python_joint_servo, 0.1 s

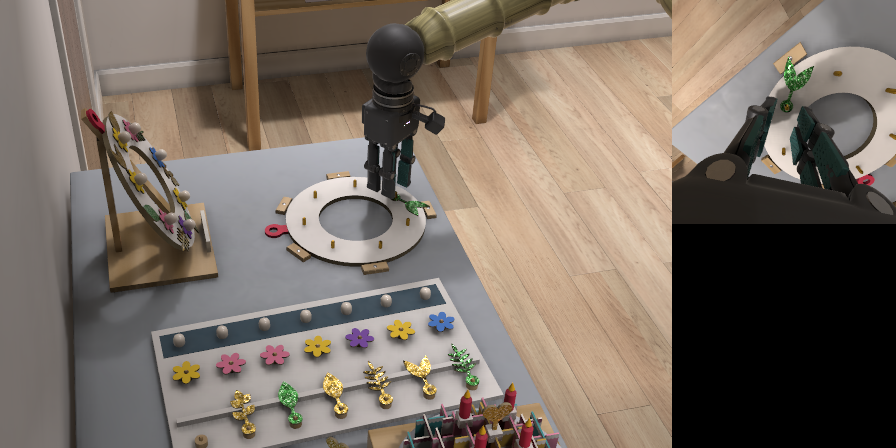R joints 126 69 50 111 99 81 -111, 658 -450 43, 0 -1 -100, 55 84 -1, 30. Torso joints 499. Camera 617 842 961, 8 -78 -62, -99 -11 1
arm.servo_j([2.199, 1.207, 0.867, 1.930, 1.726, 1.406, -1.931])
arm.gripper.move(0.030)
torso.move(0.499)

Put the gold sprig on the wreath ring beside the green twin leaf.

arm.servo_j([2.221, 1.202, 0.899, 1.925, 1.754, 1.454, -1.903])
